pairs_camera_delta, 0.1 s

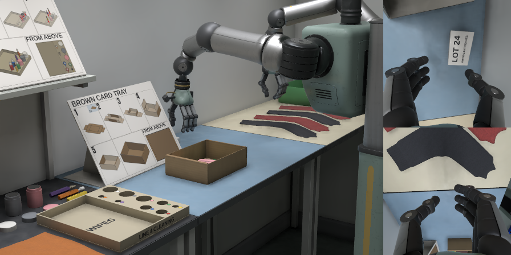R 331 -138 2465, 1 97 25, 82 14 -55, 30, tips 0 -24 145, 23 23 147, 0 23 146, -23 23 147. L -44 -9 2341, -5 97 25, -65 -22 72, 73, tips 0 46 145, 23 -45 146, 0 -44 146, -23 -44 147. Base. Camera 646, -1 -97 -25

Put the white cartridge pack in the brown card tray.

R: position x=+0 y=+0 z=+0 grip=+1 thumb thumb_x=+0 thumb_y=+0 thumb_z=+0 index index_x=+0 index_y=+0 index_z=+0 middle middle_x=+0 middle_y=-1 middle_z=+0 ring ring_x=+0 ring_y=-1 ring_z=+0 | L: position x=-15 y=+9 z=+13 rotation rx=+0.3 ry=+0.0 rz=+0.3 grip=+1 thumb thumb_x=+0 thumb_y=+0 thumb_z=+0 index index_x=+0 index_y=+0 index_z=+0 middle middle_x=+0 middle_y=+0 middle_z=+0 ring ring_x=+0 ring_y=+0 ring_z=+0 | base forward=+0 left=+0 turn_left=+0.0
